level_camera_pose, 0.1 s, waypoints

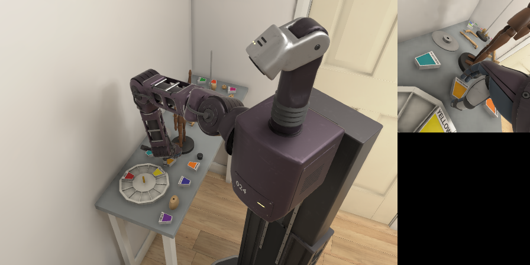R -120 1014 903, -9 99 4, 38 0 92, 51, tips 13 8 105, 20 71 105, 5 71 105, -9 34 55, -18 32 50. Base. Camera 1042, 0 69 72, 100 0 0
R470754476491599504538500592051t500500500i500500500m500500500r500500500l500500500 B500500500

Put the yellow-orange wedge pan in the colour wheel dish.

R470755476491599504538500593043t500504500i500496500m500496500
